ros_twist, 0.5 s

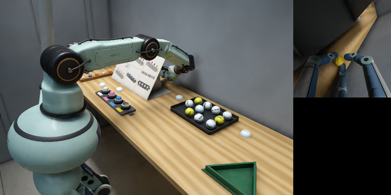R 578 420 33, -21 74 -63, 76 53 37, 23, tips 0 -21 146, 12 7 144, -19 13 146. Base. Camera -10 -802 585, 32 83 -46, 94 -35 0

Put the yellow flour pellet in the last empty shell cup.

twist: {linear: {x: 0.008, y: -0.033, z: 0.030}, angular: {x: 0.00, y: 0.00, z: 0.00}}
gripper: {position: 0.008}
thumb: {thumb_x: 0.000, thumb_y: 0.000, thumb_z: 0.000}
index: {index_x: 0.000, index_y: 0.000, index_z: 0.000}
middle: {middle_x: 0.000, middle_y: 0.000, middle_z: 0.000}
cmd_vel: {linear: {x: 0.000, y: 0.000}, angular: {z: 0.000}}
